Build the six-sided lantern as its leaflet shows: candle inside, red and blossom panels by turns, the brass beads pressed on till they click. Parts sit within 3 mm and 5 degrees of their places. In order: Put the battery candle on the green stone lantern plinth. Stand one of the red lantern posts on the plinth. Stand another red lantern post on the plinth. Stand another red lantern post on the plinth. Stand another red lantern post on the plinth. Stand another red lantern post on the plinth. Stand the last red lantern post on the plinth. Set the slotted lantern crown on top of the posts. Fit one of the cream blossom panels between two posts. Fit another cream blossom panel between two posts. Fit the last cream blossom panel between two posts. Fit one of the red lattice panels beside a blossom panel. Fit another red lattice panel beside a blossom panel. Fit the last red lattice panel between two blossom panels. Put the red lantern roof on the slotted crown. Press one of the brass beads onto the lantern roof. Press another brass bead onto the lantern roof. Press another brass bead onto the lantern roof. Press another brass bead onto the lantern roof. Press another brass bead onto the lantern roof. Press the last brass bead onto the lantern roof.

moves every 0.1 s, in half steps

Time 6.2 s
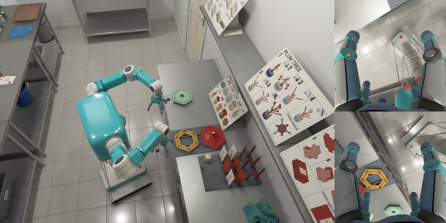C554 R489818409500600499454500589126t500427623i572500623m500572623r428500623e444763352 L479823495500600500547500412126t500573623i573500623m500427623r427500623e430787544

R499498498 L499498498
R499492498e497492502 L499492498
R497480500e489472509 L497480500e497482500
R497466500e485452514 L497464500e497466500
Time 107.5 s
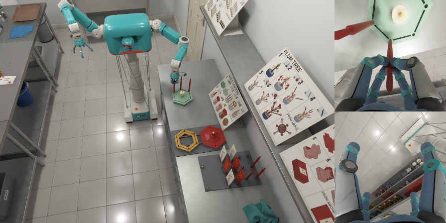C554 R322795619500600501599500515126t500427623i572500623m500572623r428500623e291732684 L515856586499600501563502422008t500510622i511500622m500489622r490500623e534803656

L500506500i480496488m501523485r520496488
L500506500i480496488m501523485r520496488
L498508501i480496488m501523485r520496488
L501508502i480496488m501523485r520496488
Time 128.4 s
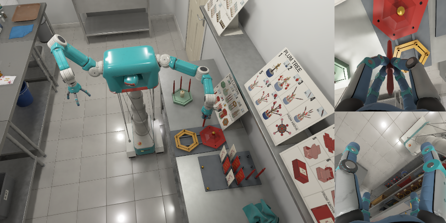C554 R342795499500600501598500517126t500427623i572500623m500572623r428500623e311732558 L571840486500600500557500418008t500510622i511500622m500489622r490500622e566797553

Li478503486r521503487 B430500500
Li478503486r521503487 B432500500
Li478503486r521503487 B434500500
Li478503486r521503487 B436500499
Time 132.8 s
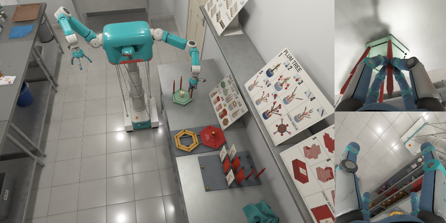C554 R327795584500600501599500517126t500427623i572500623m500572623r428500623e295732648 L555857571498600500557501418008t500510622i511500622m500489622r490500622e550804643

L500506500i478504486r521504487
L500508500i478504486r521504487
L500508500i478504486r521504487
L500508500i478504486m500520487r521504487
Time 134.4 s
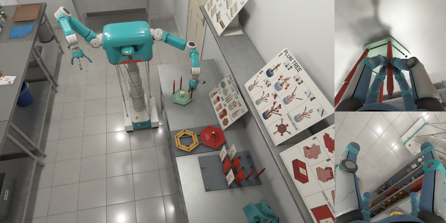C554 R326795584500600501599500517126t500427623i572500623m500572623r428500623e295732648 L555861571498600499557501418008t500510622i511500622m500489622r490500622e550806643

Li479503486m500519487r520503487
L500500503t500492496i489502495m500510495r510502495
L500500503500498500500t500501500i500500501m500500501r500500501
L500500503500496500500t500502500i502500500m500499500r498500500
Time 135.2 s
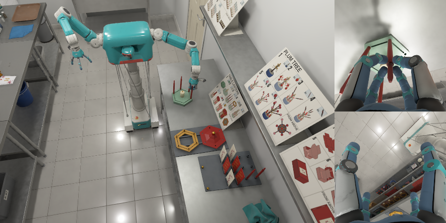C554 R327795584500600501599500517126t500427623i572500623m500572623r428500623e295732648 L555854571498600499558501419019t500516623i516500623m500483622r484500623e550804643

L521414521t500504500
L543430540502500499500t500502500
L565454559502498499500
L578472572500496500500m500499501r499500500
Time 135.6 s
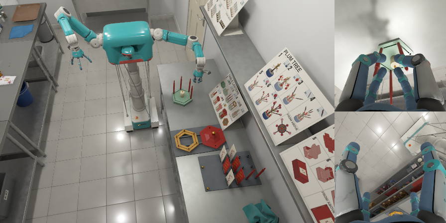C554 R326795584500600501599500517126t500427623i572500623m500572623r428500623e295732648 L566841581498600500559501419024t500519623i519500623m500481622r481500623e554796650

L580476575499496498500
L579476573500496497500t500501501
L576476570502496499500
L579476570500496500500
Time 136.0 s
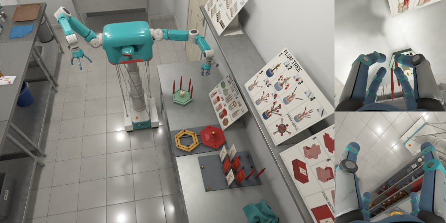C554 R326795584500600501599500517126t500427623i572500623m500572623r428500623e295732648 L583836597499600500561501421026t500520623i519500623m500480623r480500623e556789663

L580476572500496500500
L578476572502496499500
L571478566500496497500
L561480557500496497500
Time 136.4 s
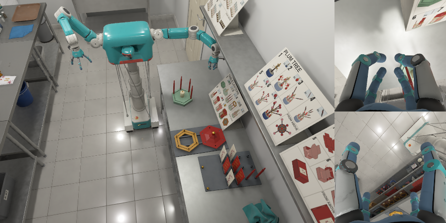C554 R326795584500600501599500517126t500427623i572500623m500572623r428500623e295732648 L600832612500600500564500423026t500520624i519500623m500480623r480500623e557785669

L547484542
L528490527
hold
L501498502
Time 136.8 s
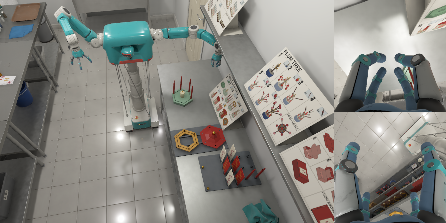C554 R327795584500600501599500517126t500427623i572500623m500572623r428500623e295732648 L605830617500600500564500423026t500520624i519500623m500480623r480500623e557784670

L500498500
hold
hold
hold
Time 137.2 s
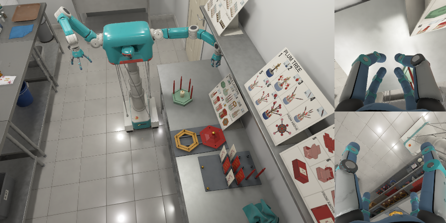C554 R327795584500600501599500517126t500427623i572500623m500572623r428500623e295732648 L605830617501600500564500423026t500520624i519500623m500480623r480500623e557784670

L497498500
hold
hold
hold
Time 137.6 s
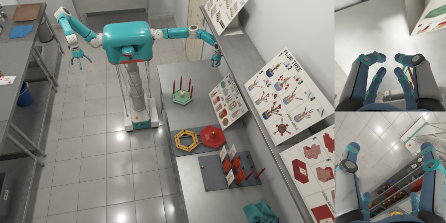C554 R327795584500600501599500517126t500427623i572500623m500572623r428500623e295732648 L605830617501600500564500423026t500520624i519500623m500480623r480500623e557784670

hold
hold
hold
B501500500
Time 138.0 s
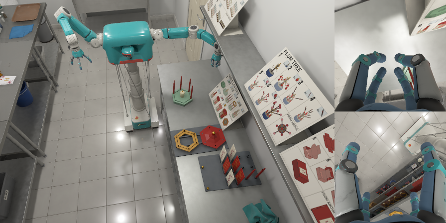C554 R327795584500600501599500517126t500427623i572500623m500572623r428500623e295732648 L605830617501600500564500423026t500520624i519500623m500480623r480500623e557784670

B505500500
B510500500
B515500500
B520500500
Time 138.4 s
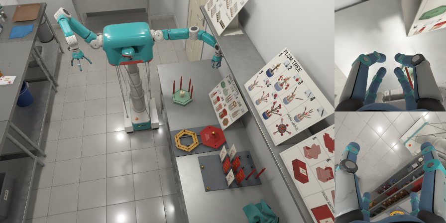C554 R327795579500600501599500517126t500427623i572500623m500572623r428500623e296732644 L606830612501600500564500423026t500520624i519500623m500480623r480500623e557784666

B525500500
B529500500
B533500500
B539500500
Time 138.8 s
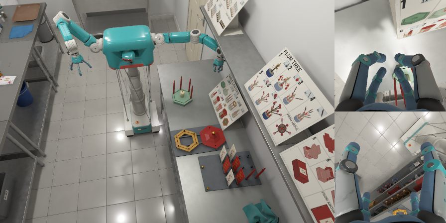C554 R330795566500600500599500517126t500427623i572500623m500572623r428500623e298732631 L608830598501600500564500423026t500520624i519500623m500480623r480500623e560784653

B543500500
B547500500
B551500500
B554500500
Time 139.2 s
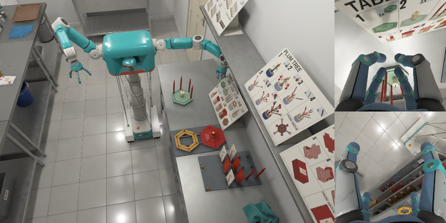C554 R333795544500600501599500517126t500427623i572500623m500572623r428500623e301732611 L612830577501600500564500423026t500520624i519500623m500480623r480500623e563784633

B557500500
B561500500
B564500500
B566500500
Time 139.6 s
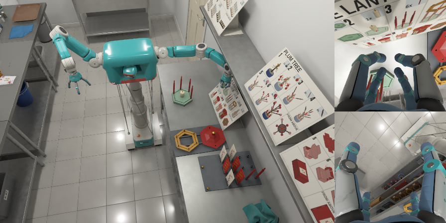C554 R338795517500600501599500517126t500427623i572500623m500572623r428500623e306732584 L616830550501600500564500423026t500520624i519500623m500480623r480500623e568784607

B567500500
B569500500
B571500500
B571500500
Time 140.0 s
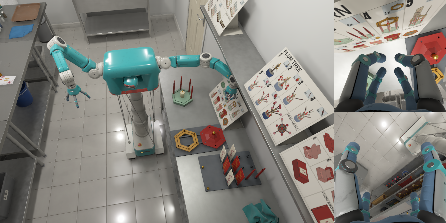C554 R343795487500600501599500517126t500427623i572500623m500572623r428500623e311732554 L622830519501600500564500423026t500520624i519500623m500480623r480500623e573784577

B573500500
B574500500
B574500500
B572500500
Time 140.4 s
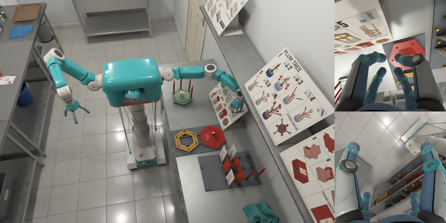C554 R348795458500600501599500517126t500427623i572500623m500572623r428500623e317732522 L627830491501600501564500423026t500520624i519500623m500480623r480500623e578784545

B573500500
B571500500
B570500500
B569500500
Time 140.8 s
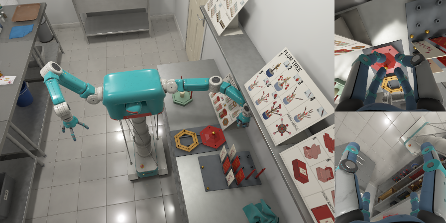C554 R354795423500600501599500517126t500427623i572500623m500572623r428500623e322732491 L633830456501600500564500423026t500520624i519500623m500480623r480500623e584784513

B567500500
B565500500
B561500500
B558500500
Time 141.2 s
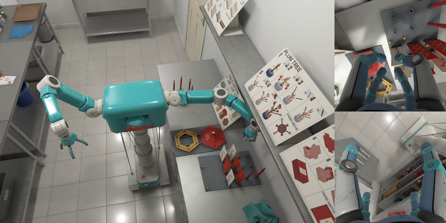C554 R359795395500600501599500517126t500427623i572500623m500572623r428500623e327732463 L637830428501600501564500423026t500520624i519500623m500480623r480500623e589784485

B556500500
B552500500
B548500500
B544500500
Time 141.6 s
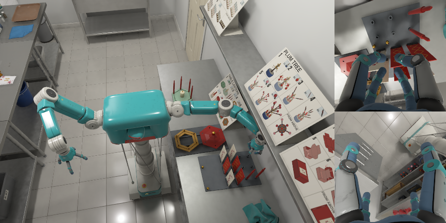C554 R363795373500600501599500517126t500427623i572500623m500572623r428500623e331732440 L641831406500600501564500423026t500520624i519500623m500480623r480500623e593784462

B541500500
B535500500
B531500500
B527500500
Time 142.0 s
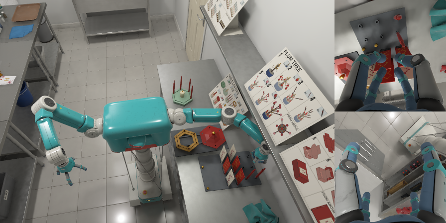C554 R365795359500600501599500517126t500427623i572500623m500572623r428500623e334732423 L644830392501600501564500423026t500520624i519500623m500480623r480500623e595784446

B522500500
B517500500
B512500500
B507500500
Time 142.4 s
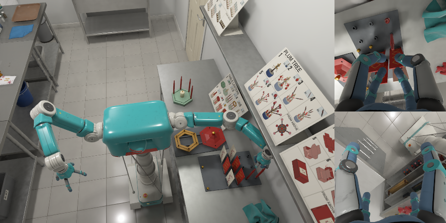C554 R367795351500600501599500517126t500427623i572500623m500572623r428500623e335732416 L645830384501600501564500423026t500520624i519500623m500480623r480500623e597784438

hold
hold
L500522503
L499552498
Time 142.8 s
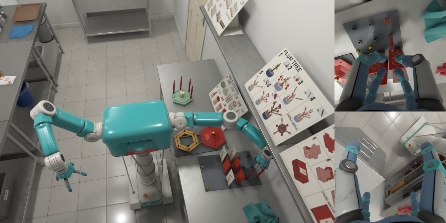C554 R367795351500600501599500517126t500427623i572500623m500572623r428500623e335732415 L645834384501600500564500423026t500520624i519500623m500480623r480500623e597784438

L499574496
L499584498498500501500
L497584500
L500574500
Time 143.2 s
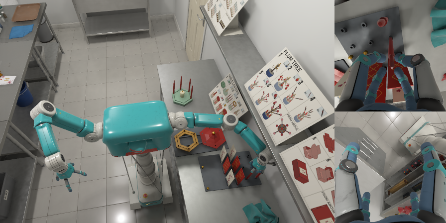C554 R367795351500600501599500517126t500427623i572500623m500572623r428500623e335732415 L645850383500600500564500423026t500520624i519500623m500480623r480500623e598791438

L500560500
L500544500
L500520500
L498504501
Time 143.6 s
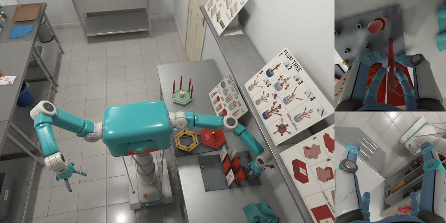C554 R367795351500600501599500517126t500427623i572500623m500572623r428500623e335732415 L645860383500600500564500423026t500520624i519500623m500480623r480500623e598796437

hold
hold
L497498500
L494500499
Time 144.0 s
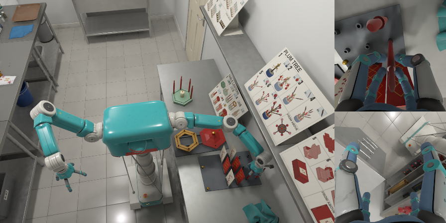C554 R367795351500600501599500517126t500427623i572500623m500572623r428500623e335732415 L644861383500600500564500423026t500520624i519500623m500480623r480500623e598796437

L494500499
hold
hold
L501498502
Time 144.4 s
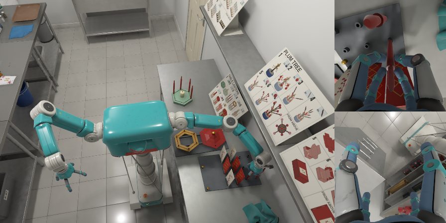C554 R367795351500600501599500517126t500427623i572500623m500572623r428500623e335732415 L644861383500600500564500423026t500520624i519500623m500480623r480500623e598796437

Lt500495500i496500500m500505500r504500500
Lt500494500i495500500m500506500r505500500
Lt500494500r505500500
Lt500494500i495500500m500506500r505500500
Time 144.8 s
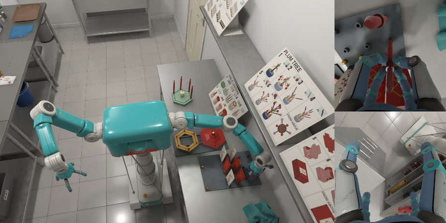C554 R367795351500600501599500517126t500427623i572500623m500572623r428500623e335732415 L644861383500600500564500423016t500514624i515500623m500485624r484500623e598796437

Lt500494500i495500500m500506500r505500500
Lt500494500i495500500m500506500r505500500
Lt500499499m500501499r506500500
Li500500499r504500500
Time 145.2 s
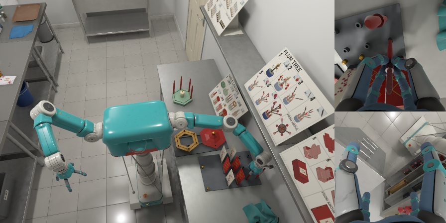C554 R367795351500600501599500517126t500427623i572500623m500572623r428500623e335732415 L644861383500600500564500423011t500512624i513500624m500487625r488500624e598796437

Lt500491495i489500494m500513493r510500494
Lt500484492i481500488m500522488r518500488
L500494500t500480489i474500483m500528483r523500483
L497468500t500482489
